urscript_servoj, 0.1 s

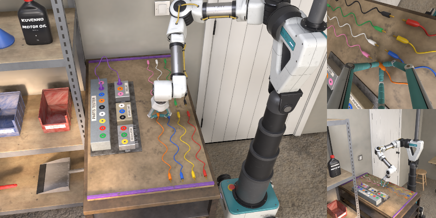R joints 82 27 -119 104 72 -86 -4, 503 -180 25, -2 -43 -90, 3 90 -43, 11, tips 0 -15 197, 10 5 198, -9 5 198. Torso joints 541. Base. Camera 682 1005 1229, -12 -71 -70, -99 15 2
servoj([1.4355, 0.4637, -2.0704, 1.8128, 1.2521, -1.5075, -0.0754])
rq_move(239)
set_thumb([0.000, -0.015, 0.197])
set_index([0.010, 0.005, 0.198])
set_middle([-0.009, 0.005, 0.198])
set_torso([0.541])
set_base([0.000, 0.000, 0.0000])

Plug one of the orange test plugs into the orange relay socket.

servoj([1.4431, 0.4697, -2.0657, 1.8229, 1.2584, -1.5122, -0.0756])
rq_move(255)
set_thumb([0.000, -0.004, 0.194])
set_index([-0.008, -0.004, 0.190])
set_middle([0.009, -0.004, 0.190])
set_base([0.000, 0.000, 0.0002])
